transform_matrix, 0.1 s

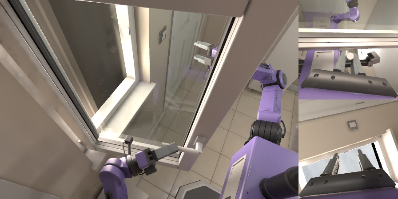R 461 -408 1350, 88 -40 -26, -21 15 -96, 56. L 367 43 1315, -64 -76 13, -4 20 98, 20. Camera 327 265 1901, 29 -49 -82, -87 -49 -1
right matrix: -0.421 -0.214 0.881 0.461 -0.905 0.154 -0.395 -0.408 -0.051 -0.965 -0.259 1.350; gripper: 0.056
left matrix: 0.768 -0.042 -0.639 0.367 -0.620 0.199 -0.759 0.043 0.159 0.979 0.127 1.315; gripper: 0.020

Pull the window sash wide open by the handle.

right matrix: -0.423 -0.214 0.881 0.460 -0.905 0.155 -0.396 -0.409 -0.052 -0.965 -0.259 1.350
left matrix: 0.734 -0.040 -0.678 0.364 -0.659 0.202 -0.724 0.065 0.166 0.978 0.122 1.318; gripper: 0.000
